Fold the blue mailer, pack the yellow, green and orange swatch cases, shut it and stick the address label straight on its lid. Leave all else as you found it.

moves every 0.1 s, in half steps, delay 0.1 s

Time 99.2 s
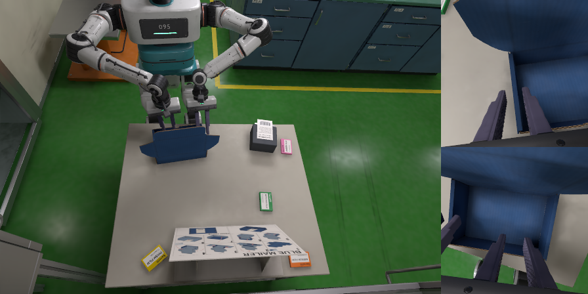C559 R462739406507600494402506479040e392661436 L505750412511588454402500478038e556657474

R368478481485500504508e381480532 L572450530522458516509
R370478480485500504500e387486540 L593468528514446515500
R371478474484500502509e390496548 L598478522510442513512
R372484463486502501500e400506550 L597488510508440514500
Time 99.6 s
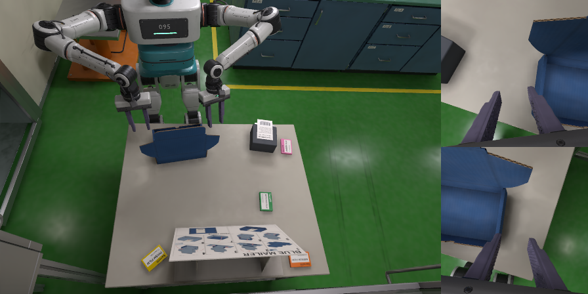C559 R434734402506598482402502479057e365656443 L521739418511595472416494447058e565651484

R375494453488502501509 L594496500508440514513
R380498444490500500500 L592500491509440511500
R382502440489500499509 L589502487509440511512
R382502440489500499500e443522547 L586502483510440513500
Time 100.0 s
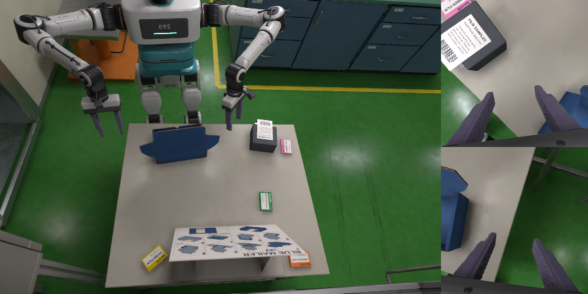C559 R403732390507596472402501479075e341662457 L544738417511598485455492411085e572655491

R383502442489500499509 L586502483510440513513
R385500440487502500500 L587502485507442512500
R384500439487502500509 L587502485507442512513
R384500439489500499500 L588502482507440512500
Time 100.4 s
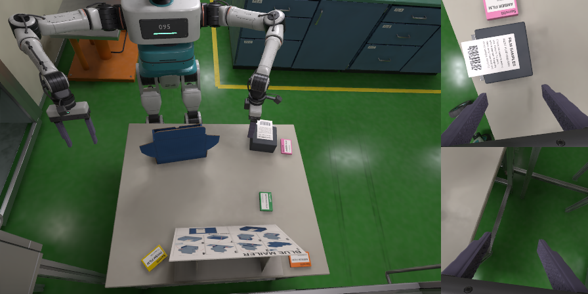C559 R377732377508593464402501480093e332668465 L563738414504600496500496400111e573659490

R384500439488500497509e485512517 L580502483507444509500
R384502439486500498500 L551502491504466505500
R384500439487500500509
R383502442489500499500
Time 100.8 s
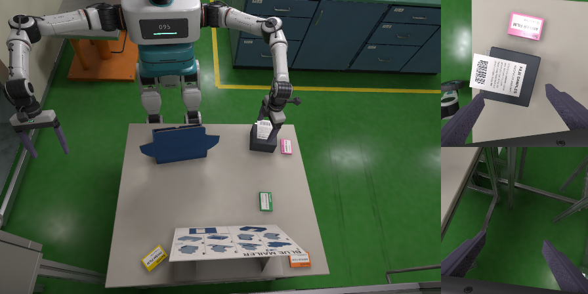C559 R350733364510589456402501479111e330671467 L574739412499600500527501404111e571663486

R393500444489502499500
R434500465492502499500
R482498486496500501500
hold
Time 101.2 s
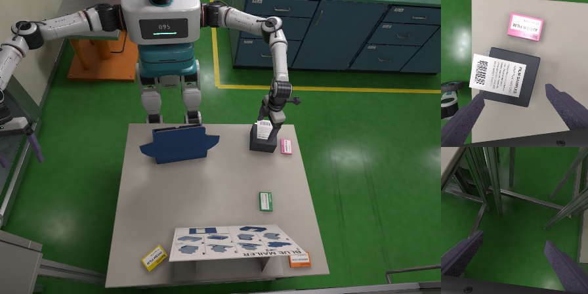C559 R335733356511587451402501480111e332673464 L574738412500600500527500404111e571662486

hold
hold
hold
B500500503
B498500511
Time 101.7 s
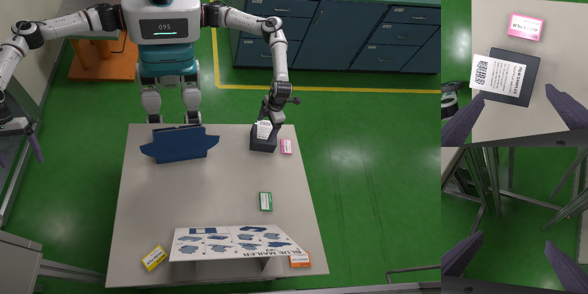C559 R335732356511587451402500479111e332673464 L574738412500600500526500404111e571662486

B496500522
R503500500 L502500503 B495500534
R504500499 B494500545
B492499555
